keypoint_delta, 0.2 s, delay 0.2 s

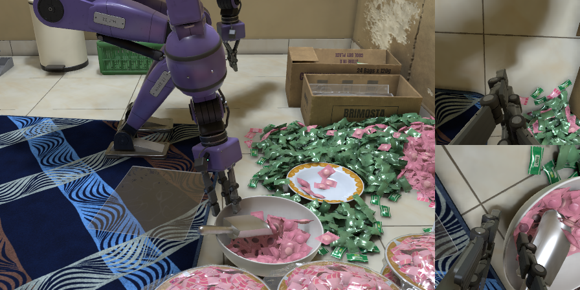R 25 643 906, 21 96 -16, 75 -26 -61, 32. L 60 529 1665, 9 100 2, 96 -9 26, 0. Camera 745, 0 47 88, 100 0 0

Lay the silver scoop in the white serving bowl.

R493458506 L500500500
